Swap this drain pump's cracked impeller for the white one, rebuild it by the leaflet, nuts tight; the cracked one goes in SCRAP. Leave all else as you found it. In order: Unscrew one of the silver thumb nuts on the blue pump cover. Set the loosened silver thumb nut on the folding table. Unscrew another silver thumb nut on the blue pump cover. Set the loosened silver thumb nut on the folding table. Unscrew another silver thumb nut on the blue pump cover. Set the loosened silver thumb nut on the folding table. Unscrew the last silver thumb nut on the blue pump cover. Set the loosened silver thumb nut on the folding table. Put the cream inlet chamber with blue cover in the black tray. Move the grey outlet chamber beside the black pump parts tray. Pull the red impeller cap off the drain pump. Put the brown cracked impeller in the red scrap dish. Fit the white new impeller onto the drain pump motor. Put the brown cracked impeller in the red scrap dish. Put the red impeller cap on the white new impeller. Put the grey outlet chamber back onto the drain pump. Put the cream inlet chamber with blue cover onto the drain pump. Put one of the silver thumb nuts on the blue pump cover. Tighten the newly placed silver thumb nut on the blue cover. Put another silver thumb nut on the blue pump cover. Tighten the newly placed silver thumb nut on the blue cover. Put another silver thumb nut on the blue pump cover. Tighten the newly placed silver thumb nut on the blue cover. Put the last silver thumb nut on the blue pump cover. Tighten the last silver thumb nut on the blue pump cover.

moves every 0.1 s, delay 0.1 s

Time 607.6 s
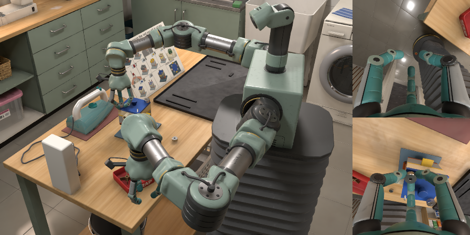C535 R445722601501600500576500565019t500480646i514510647m486508646e512652620 L479705453500600500452500587037t500527646i523487646m477487646e519655396

R500498502500582501500
R500498503500582501500
R500498503500582500500
R500498503500582500500
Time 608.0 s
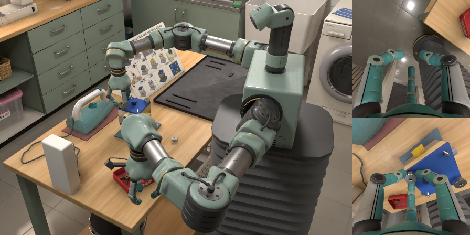C535 R445722601500600499599500484019t500481646i514510647m486508646e512654621 L479705453500600500452500587037t500527646i523487646m477487646e519655396

R500498503501582500500
R500498504501582500500
R501498504501582500500
R501498504500582500500
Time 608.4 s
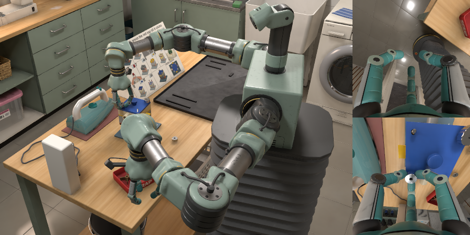C535 R444722601501600500552499415019t500481646i515510647m486508646e512655621 L479705453500600500452500587037t500527646i523487646m477487646e519655396

R502498504500582501500
R502498504500582501500
R502498504500582500500
R503498504500583500500
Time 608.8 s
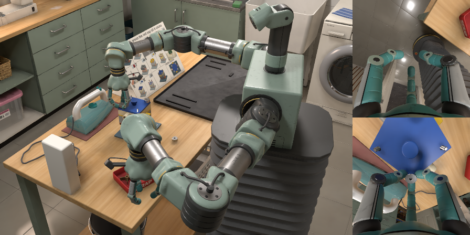C535 R444722601500600499469499405019t500481646i515510647m486509646e512657622 L478705453500600500452500587037t500527646i523487646m477487646e519655396

R503498503500581500500
R503498503500571500500
R503498502500556500500t500508497i486490493m512492494
R503498502500536500500t500503499i495497498m504497498
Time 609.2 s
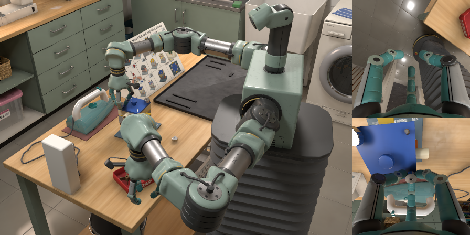C535 R444722601499600499410499457019t500481646i515510647m486509646e512658623 L478705453500600500452500587037t500527646i523487646m477487646e519655396

Rt500499500i500501500m499500500
Rt500498500i501501500m498501500
R503499501500501500500t500497500i502501500m497501500
R502499501500489500500t500496500i503502499m496502500
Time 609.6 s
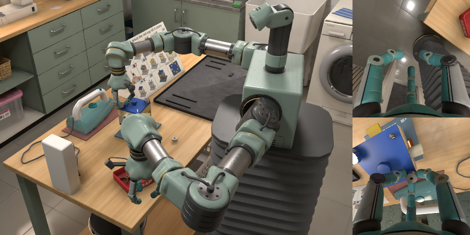C535 R444722602499600499402499479024t500479646i518511648m485510647e513659623 L479705453500600500452500588037t500527646i523487646m477487646e519655396

R502499501500475500500i505502499m494503500
R502499501500455500500i505502499
R502499500500438500500i503500499
R502499500500427500500t500499500i501500500
